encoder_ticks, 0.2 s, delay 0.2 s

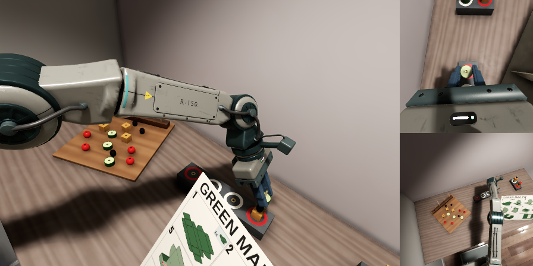R joints 24 67 3 42 -33 56 -110, 735 -388 114, 11 -49 -86, -98 -21 -1, 28. Torso joints 586. Base. Camera 363 -480 547, 61 51 -61, 68 -72 8
2325,2814,2087,2528,1671,2687,796,28,586,0,0,2048

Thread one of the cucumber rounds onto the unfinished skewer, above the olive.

2324,2831,2083,2529,1669,2672,804,24,585,0,0,2048
